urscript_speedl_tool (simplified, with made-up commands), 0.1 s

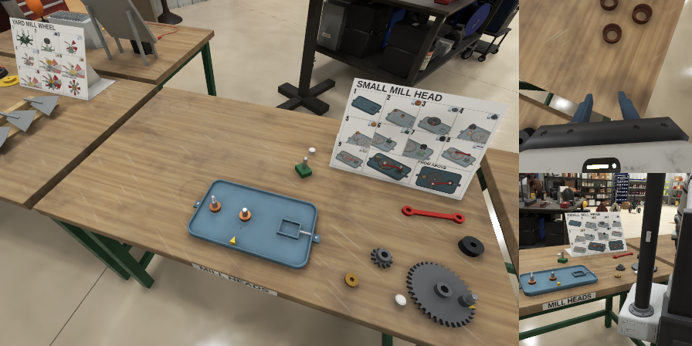R 704 573 96, 46 89 7, 15 0 -99, 46. Base. Head 65 49. Camera 669, 0 75 66, 100 0 0

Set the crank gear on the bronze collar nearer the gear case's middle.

speedl(in_tool([-0.048, -0.016, -0.010, 0.15, 0.08, -0.32]), a=5)
rq_move(148)
set_base([0.000, 0.000, 0.00])
set_head([0.00, 0.00])
